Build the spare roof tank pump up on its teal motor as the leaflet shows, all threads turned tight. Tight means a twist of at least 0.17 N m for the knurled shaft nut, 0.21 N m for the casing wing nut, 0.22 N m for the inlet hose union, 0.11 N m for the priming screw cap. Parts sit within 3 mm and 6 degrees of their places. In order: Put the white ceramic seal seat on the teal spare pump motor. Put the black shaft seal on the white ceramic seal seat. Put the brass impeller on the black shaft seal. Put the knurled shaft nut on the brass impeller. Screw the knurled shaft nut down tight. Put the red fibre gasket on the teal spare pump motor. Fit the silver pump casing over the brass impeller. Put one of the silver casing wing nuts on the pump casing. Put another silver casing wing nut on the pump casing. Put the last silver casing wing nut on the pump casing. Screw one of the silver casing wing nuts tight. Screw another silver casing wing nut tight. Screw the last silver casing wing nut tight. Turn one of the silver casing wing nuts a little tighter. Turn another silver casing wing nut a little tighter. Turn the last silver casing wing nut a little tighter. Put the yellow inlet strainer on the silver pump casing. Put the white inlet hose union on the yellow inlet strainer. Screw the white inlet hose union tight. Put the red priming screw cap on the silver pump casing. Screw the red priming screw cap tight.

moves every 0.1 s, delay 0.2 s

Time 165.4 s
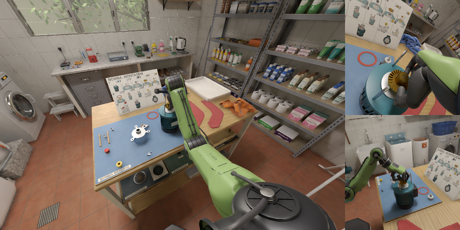C542 R496607396500600501496500600018t518525606i517572608m506544574r490540566e523606321 E473541

R490501507500497500500i500501500
R488501502500496500500
R487501502500496500500t502503499
R490501494
R497501485t502504498
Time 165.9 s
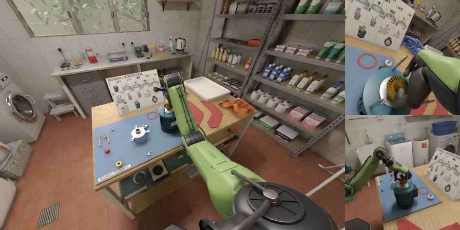C541 R493607401500600500492500600019t516522608i517569608m506544574r490540566e521602324 E473541

R505501485500501500500t500502499
R511499493500503500500t499500500
R513499498500504500500
R513500499499505500500i500496499
R509500506t500499500
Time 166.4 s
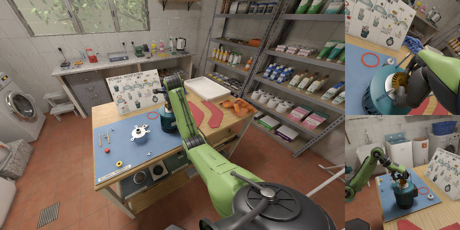C541 R494607396500600500493500600017t517526606i517573609m506544574r490540566e522605321 E473541

R502499515500501500500i500494498
R495499514501498500500i500497499
R490501507500497500500i500500501
R488500503500496500500i500501501
R487501503500496500500
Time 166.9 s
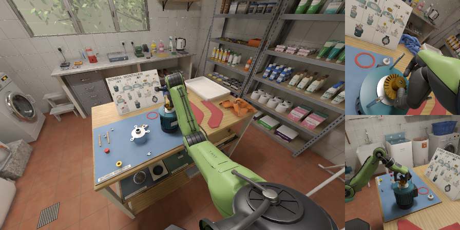C541 R495607400501600500495500600017t515523607i517568607m506544574r490540566e522603323 E473541

R490501494t503503499
R497501485
R505501486500501500500
R511499493500503500500t499500500
R513500497500504500500i500500499
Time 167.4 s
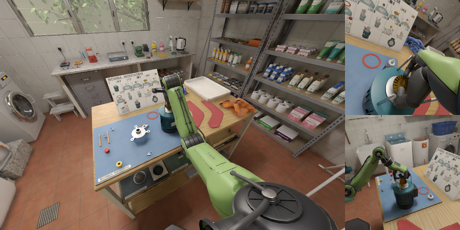C542 R492607396500600500491500600016t518525606i517569608m506544574r490540566e521604321 E473541

R513500498500504500500
R509500506500503500500i500495498
R502500516i500494498
R495499514500499500500
R490500506500497500500i500500501
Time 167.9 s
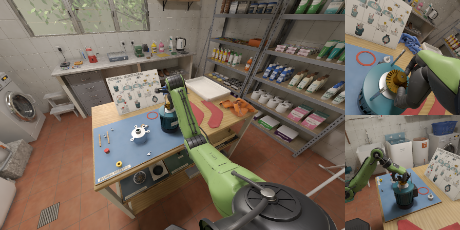C541 R496607398500600500496500600017t517525606i517569607m506544574r490540566e523605322 E473541

R488500503500496500500t502501500i500501501
R487500502500496500500t503503499
R490501494
R496501485t503504498
R505501485500501500500t501501499
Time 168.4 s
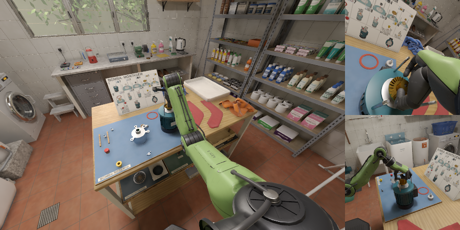C541 R491607400500600500490500600018t517523607i517569608m506544574r490540566e520602324 E473541

R511499493500503500500t499500500
R513500498500504500500
R514500499500504500500
R509500506500503500500t500499500i500495498
R503499515
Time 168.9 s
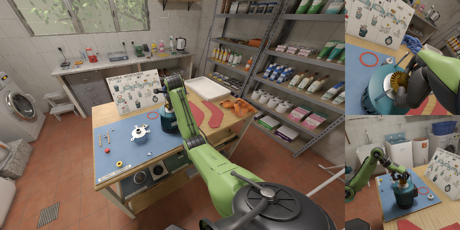C542 R495607396500600500494500600018t517525606i517573609m506544574r490540566e523605321 E473541

R495499514500499500500
R490501507500497500500i500500501
R488500503500496500500i500501501
R487501502500496500500t502503500
R490501494t502503499
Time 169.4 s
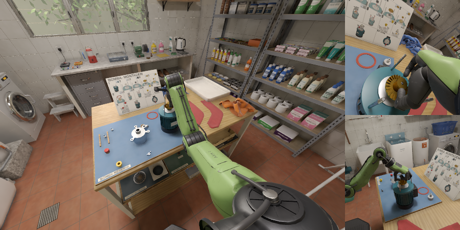C541 R494607401500600500493500600018t515523607i517568608m506544574r490540566e521602324 E473541

R497501485
R505501485500501500500
R511499493500503500500
R513500498500504500500
R513500499500504500500t500499500i499497499
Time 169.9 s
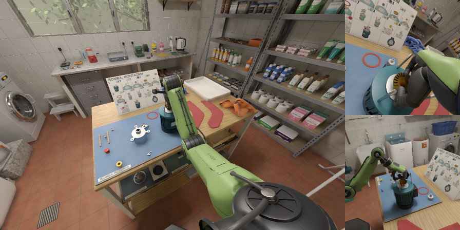C541 R493607396500600500491500600017t517525606i517571608m506544574r490540566e521605321 E473541

R509500506500503500500
R503499516i500494498
R495499514500499500500i500497499
R491500506500497500500i500499500
R492501502t501502500i500501501
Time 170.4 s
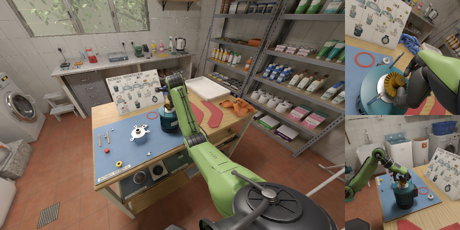C541 R496607400500600500496500600017t517524606i517568607m506544574r490540566e523604323 E473541

R495501502
Rt502503499i500501500
hold
hold
Rt503504498
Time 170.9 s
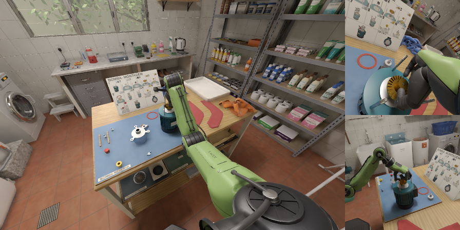C541 R494607400500600500493500600018t516523607i517569608m506544574r490540566e521602323 E473541

hold
R500501503t502505498
hold
Rt501506498
R498501504500499500500
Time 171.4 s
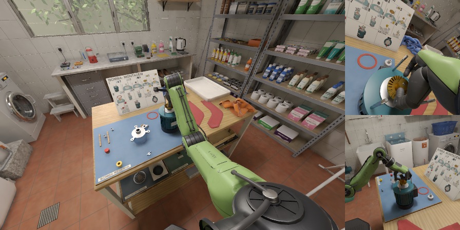C541 R494607400500600500493500600019t518523607i517569608m506544574r490540566e521603323 E473541

R494501505500498500500t500506497
R492501500500498500500t500507497
R496502489
R502501485t500507498
R508500490499502500500t499500500
R511499496499504500500t499497502
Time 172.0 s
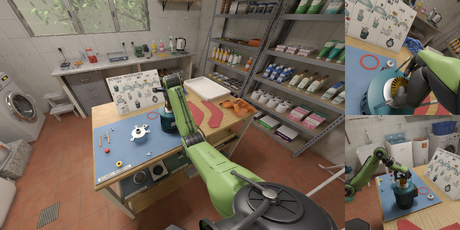C541 R492608398500600501491500600014t518527605i517569608m506544574r490540566e521604322 E473541

R512500497500504500500t499496502
R510500503500503500500t500497501i500496499
R505500513i500495499
R498499516500500500500
R492500510500498500500i500499500
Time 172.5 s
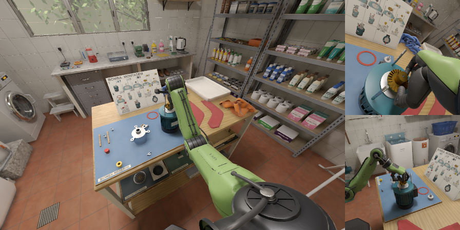C541 R497608396500600500496500600016t517526606i517571608m506544574r490540566e524605321 E473541

R488500504500496500500i500501500
R487501504501496500500
R488502499501497500500
R493502488t502504498
R502502485
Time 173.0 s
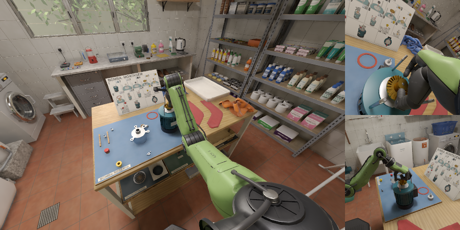C541 R493607401500600500492500600019t516522608i517569608m506544574r490540566e520602324 E473541

R509500490500503500500t500501500
R512499496499504500500t500499500
R513500497499505500500
R511500503t500499500i500496499
R505500513i500495499
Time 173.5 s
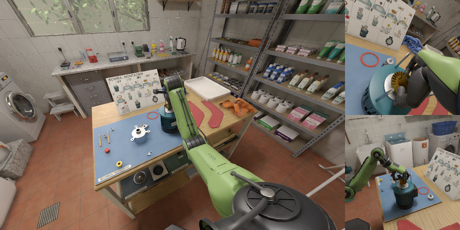C541 R494608396500600500494500600017t517526606i517572608m506544574r490540566e523605321 E473541

R498499516
R492500510500498500500i500499500
R489500504501496500500i500501500
R487501504501496500500
R491501501t503503499
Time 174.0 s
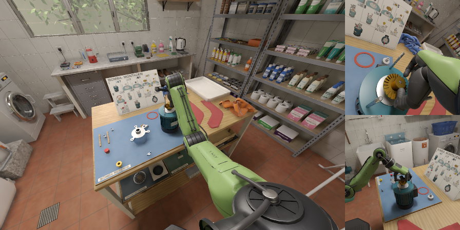C541 R496607401500600499495501600018t515523607i517568607m506544574r490540566e522602324 E473541

R500501495500501500500
R505501494t503504498
R505501496
R503499498500501500500t499500500
hold
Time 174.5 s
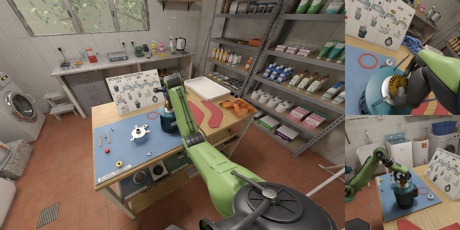C541 R494608399500600500493500600016t518525606i517569607m506544574r490540566e522604322 E473541

hold
Rt500504500i500495500
hold
Ri501495500
Rt500498500i501495500
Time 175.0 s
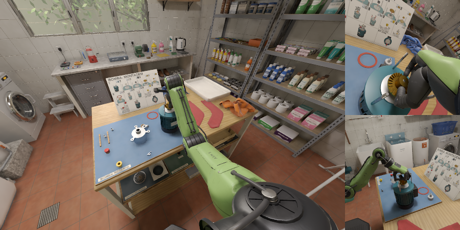C541 R494607399500600500494500600015t517526606i517568608m506544574r490540566e522604322 E473541

Rt500501499i501497499r500500499
Rt500505498i501494497m500500497r500500497
Rt501509497i501492496
Ri501493496m500500497r500500497
Rt501510497i501491496m500500497r500500497
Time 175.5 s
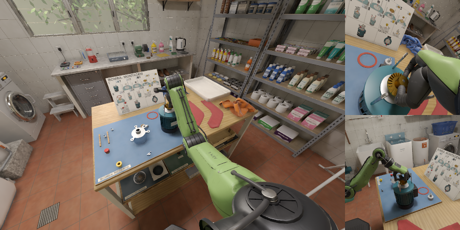C541 R494608399500600500494500600010t517528606i518563607m506544573r490540564e522604322 E473541

Rm500500497
Ri502490496m500500497r500500497
Rm500500497r500501497
hold
Rt501509496m500500497r500501498
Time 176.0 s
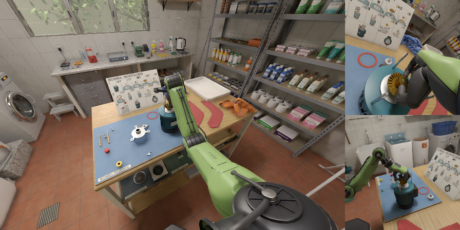C541 R494607399500600500494500600009t517529606i518564608m506544568r490540560e522604322 E473541

hold
Rm500500497r500501498
hold
hold
Rm500501499r500501499
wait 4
Rt501506498i501495498m500500501r500500501
Rt500498500i500504500m500500502r500499502
Rt499497500i501505500m500500503r500499503
Rt494498500i505503500
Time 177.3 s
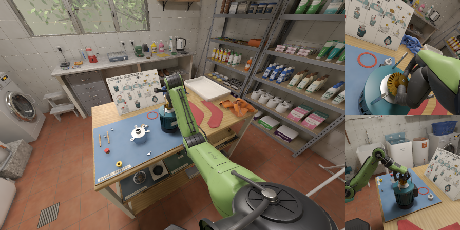C541 R494607399500600500494500600010t518529606i518564608m506545563r490543556e522604322 E473541

Rt490501500i510499500m500500502r500500502
Rt488503500i512496500m500499502
Rt491504500i507495500r500500501
Rt498506499i501493499m500500502r500500501
Rt505510498i496490497
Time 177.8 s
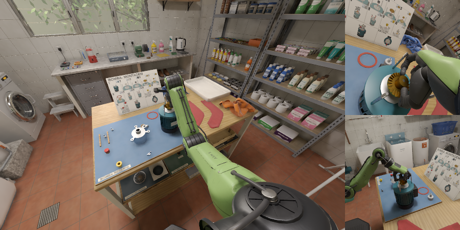C541 R494608399500600500494500600012t508528607i528566608m506544566r490542559e522604322 E473541

Rt508512496i493488495r500500501
Rt509508498i494491496
R500500499
Rt509507497i494492495m500500501
Rt510508496r500499501
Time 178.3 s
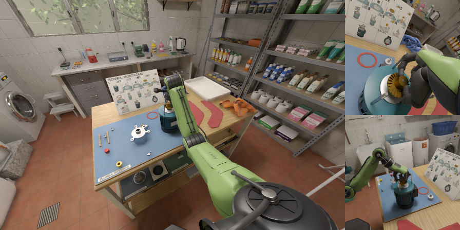C541 R494608399500600500494500600003t506534606i529560608m506544568r490542560e522604322 E473541

Rt510508495i494491494
Rt511508495i495491494
Rt511509494i495490494
Ri496489494
Rt511510494
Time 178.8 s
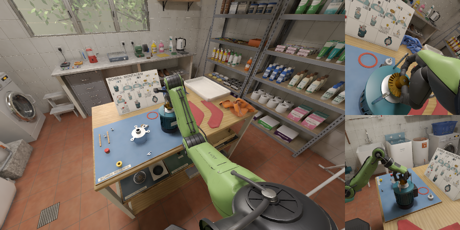C541 R494607398500600500493500600006t510533607i524564609m506544569r490541561e522604322 E473541

Rt507497499i497500499
Rt506496499i498503499
Rt504496500i499505500
R499499500t498498500i503503500
Rt491500500i508500500
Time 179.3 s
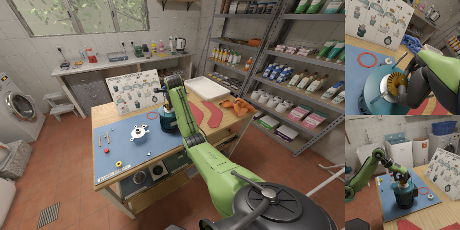C541 R494608398500600500494500600011t518529607i517565608m506544569r490541561e522604322 E473541

R501500500t486502500i512496500
Rt487503500i510495500
Rt495506499i505494499
Rt503509498i499491497
Rt508512497i494489496
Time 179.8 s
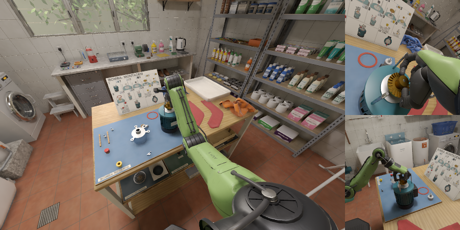C541 R494608398500600500494500600011t506528607i529565608m506544569r490541561e522604322 E473541

Rt509509498i494490496
Ri494491496
Rt509507497i494491495
Rt509507496i493491494
Rt510508496i493491494
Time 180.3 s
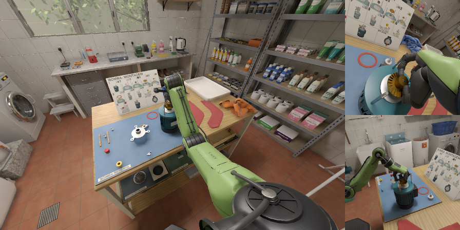C541 R494607399500600500494500600003t507534607i529560609m506544569r490541561e522604322 E473541

Rt511508495
Rt512508495i495490494
Ri495489494
Rt511509494
Rt507509495
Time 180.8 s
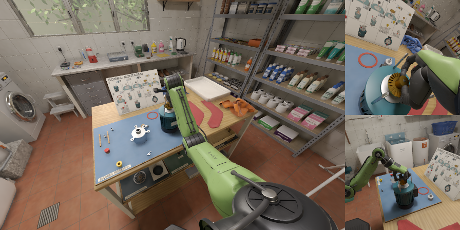C541 R494607398500600500493500600007t510532607i523564610m506544569r490541561e522604322 E473541

Rt505504497i501494497
R497500500t505498499i500502499
Rt505496500i499505500
Rt505496500
Ri500503500
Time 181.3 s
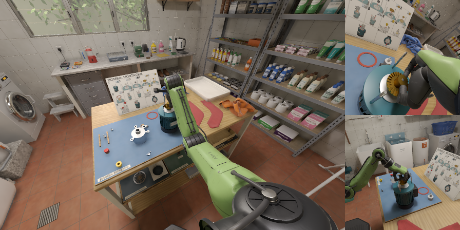C541 R494608398500600500494500600009t514531606i518564608m506544569r490541561e522604322 E473541

Rt504498501
hold
Rt501500500
Rt503497501m500499504r500499503
Rt504496501i500501500m500499505r500499505
R499498499t505495501
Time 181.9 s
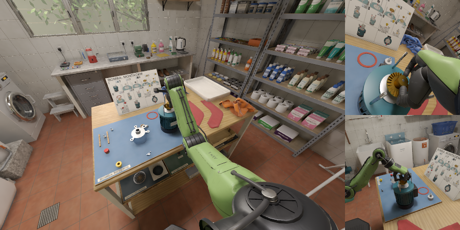C541 R494608399500600500494500600013t513529606i517568608m506544569r490541561e521604322 E473541

R500499500
R500499500500500500500t500499500
R499499500500499500500
Rt500501500
hold
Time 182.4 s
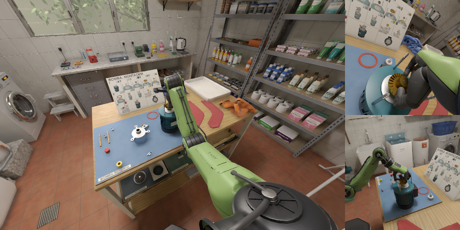C541 R494607398500600500494500600017t517524606i517569608m506543574r490540566e522604322 E473541

hold
Rt500501500i500498500
Rt500505500i500495500
Ri500495500
Ri500495500
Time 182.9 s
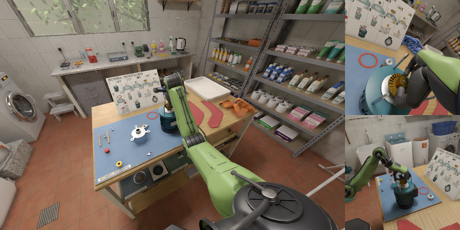C541 R494607398500600500493500600016t517525606i517569608m506543574r490540566e521604322 E473541

Rt500498499i500499499
Rt500501498i501496498m500500499r500500498
Rt500506497i501493496m500500497r500500497
Rt501508497i502491496
Rm500500497r500500497
Rt501509497i502490496m500500497r500500497
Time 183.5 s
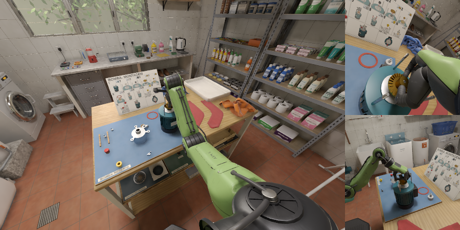C541 R494607398500600500493500600010t517528606i518564607m506543572r490540564e522604322 E473541

Rm500500497
Rt500506498i501492497m500500497r500501497
Rt500505498i501493497m500500497
Rt500504499i500494498m500500497r500501497
Rt500504498m500500497r500501497
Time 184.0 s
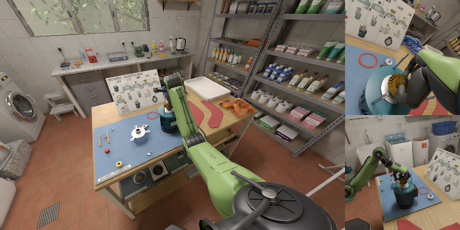C541 R494607398500600500493500600010t518529606i518564608m507543567r490541560e521603322 E473541

hold
Ri501494497m500501498r500501498
hold
Rm500501499r500501499
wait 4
Rt501508497i502493497m500500501r500500501
Rt500500499i500502500m500500502r500499502
Rt500497500i501505500m500500503
Rt496498500i503504500r500499502
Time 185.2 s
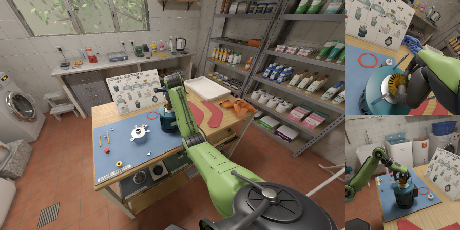C541 R494607398500600500493500600010t517529606i518564608m507545563r490543556e521604322 E473541

Rt491499500i509501500m500500502r500500502
Rt487502500i511497500m500500502r500500502
Rt489503500i510495500
Rt496506500i504494499m500500502r500500501
Rt504509499i498491498r500500501
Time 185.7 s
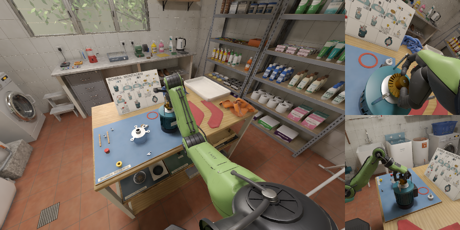C541 R494607398500600500493500600014t509527606i526567608m506545567r490542559e522604322 E473541

R498500500t508512497i494489496
Rt509509497i494491496
Rr500500501
Rt509508496i494492495m500500501
Rt509508496i494492495
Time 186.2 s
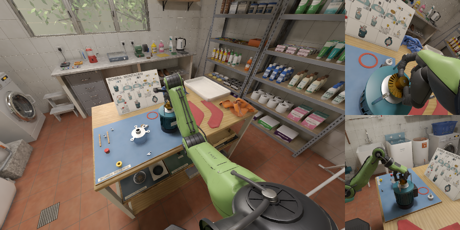C541 R494607398500600500493500600004t506533607i529560608m506545569r490542560e521604322 E473541

Rt509508495i494492495
Rt509509495i494492495
Rt509509494
Rt508509494i496490494
hold
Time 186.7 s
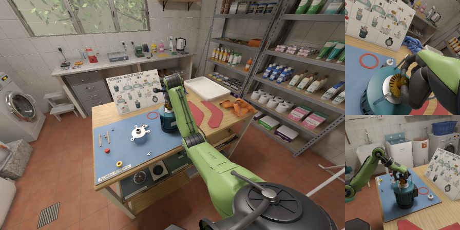C541 R493607398500600500493500600007t512532608i524563609m506545569r490542561e521604322 E473541

Rt502498499i497500499
Rt501497499i499503499
Rt501496499i499505499
Rt498497500i502504500
Rt493499500i507501500
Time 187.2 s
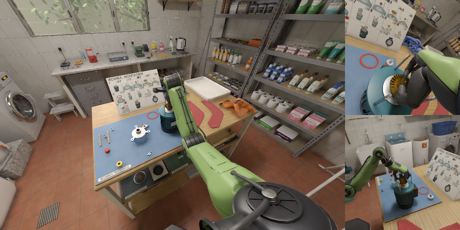C541 R493607398500600500492500600011t517529607i518565608m506545569r490542561e522604322 E473541

Rt488502500i511497500
Rt488503500i511495500
R500500500t493505500i506494500
Rt500508499i500493499
Rt507512497i495490496
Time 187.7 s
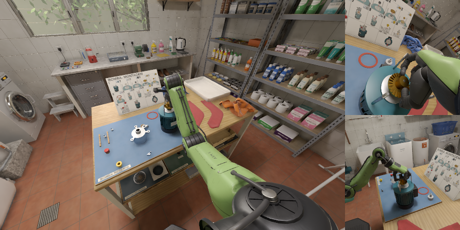C541 R494607398500600500493500600012t506528606i528565608m506545569r490542561e521604322 E473541

Rt508512496i494489495
Rt509508497i495492496
Rt509508497
R500500501t509508496i494492495
Rt508508496i494492495
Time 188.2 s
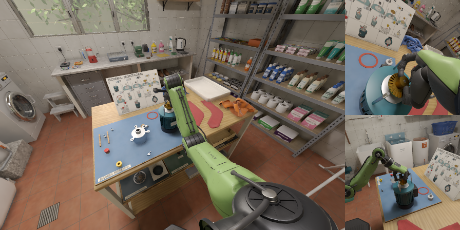C541 R493607398500600500493500600004t506534607i529560608m506545569r490542561e521604322 E473541

Rt509508495
Rt509508495i494492495
Rt509509494
hold
hold
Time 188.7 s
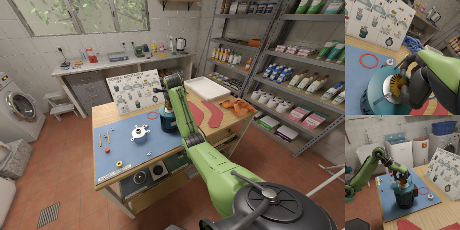C541 R493607398500600500492500600006t511532607i525563609m506545569r490542561e522604322 E473541

Rt502497499i499502499
Rt501496499i499505499
Rt499496499i500505499
Rt496498500i504502500
Rt492501500i507498500
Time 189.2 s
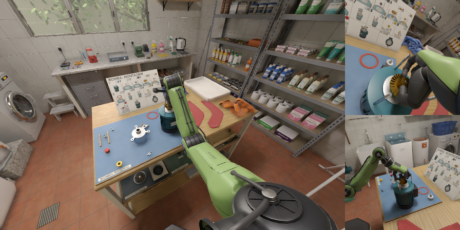C541 R493607398500600500492500600011t514529607i521565608m506545569r490542561e522604322 E473541

Rt491502500i509496500
R499500499t493504500i506496500
Rt499506499i502495499
Rt505510498i496491497
Rt508512497i493488496
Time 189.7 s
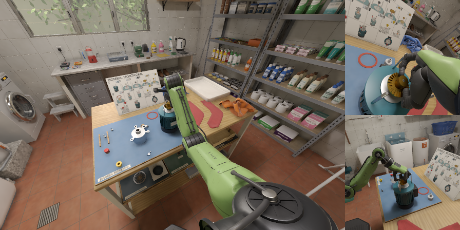C541 R494607398500600500493500600010t504529606i530564608m506545569r490542561e521604322 E473541

Rt509509498i495492497
R501500501i495492496
hold
hold
Ri495492495
